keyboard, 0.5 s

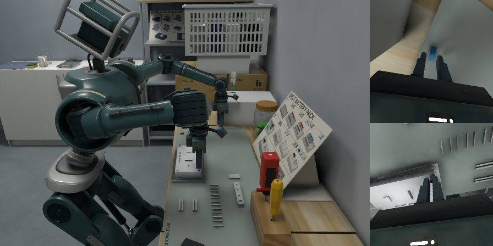R 44 565 972, 0 100 0, -3 0 -100, 8. L 174 600 1435, 0 100 0, 18 0 -98, 24. Base. Camera 643, 0 38 92, 100 1 0

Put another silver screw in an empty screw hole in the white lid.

R> f10 x3
